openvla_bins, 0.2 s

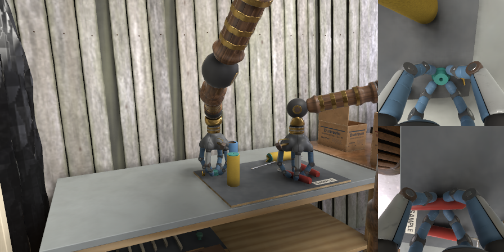R 450 205 1213, 4 98 20, 21 -20 96, 31, tips 0 -26 177, 23 -4 176, -4 25 176, -25 5 177. L 117 204 1309, 4 98 19, -49 19 -85, 38, tips 0 29 179, 29 0 179, 0 -29 178, -29 0 178. Base. Camera 491, -4 -98 -20

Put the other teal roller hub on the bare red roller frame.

128 128 128 128 128 128 21 128 128 128 128 128 128 128 128 128 128 128 128 128 128 128 128 128 128 40 128 124 128 125 128 128 128 131 128 131 128 128 128 128 128
